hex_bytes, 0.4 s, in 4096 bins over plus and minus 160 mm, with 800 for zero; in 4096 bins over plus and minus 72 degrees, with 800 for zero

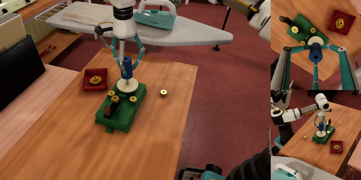R -38 445 567, 0 100 0, 17 0 99, 37, tips 0 -25 198, 21 12 199, -22 12 199. Camera 598, -1 70 71, 100 1 0

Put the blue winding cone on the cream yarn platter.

7F880B984800800800E05800800800800800800800800800
